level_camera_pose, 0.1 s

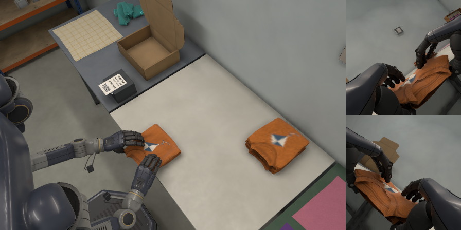R -179 1038 436, 30 65 70, 25 -76 60, 65, tips 15 8 125, 21 88 126, 4 88 126, -13 88 122, -27 86 110. L -240 1036 518, 76 64 9, -64 76 -8, 64, tips 15 -9 125, 21 -86 125, 4 -90 125, -13 -86 122, -28 -88 109. Base. Camera 1046, -7 83 55, 100 8 0
R455759359530565570525424560065t500500500i500500500m500500500r500500500l500500500 L440759379576564509436576492064t500500500i500500500m500500500r500500500l500500500 B500500500

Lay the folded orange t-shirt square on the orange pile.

R455760359530565570525424560061t500502500i500497500m500495500r500496500l499500499 L440759379576564509436576492060t500499500i500504500m500505500r500503500l500502500
